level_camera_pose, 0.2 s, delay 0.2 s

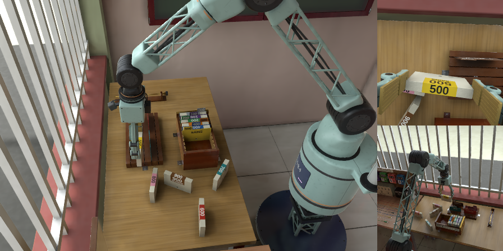R -180 966 912, -2 100 1, -4 -1 100, 120. Base. Camera 1156, 2 69 72, 100 -2 0
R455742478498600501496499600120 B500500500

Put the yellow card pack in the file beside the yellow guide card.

R474736488498600502448497586117
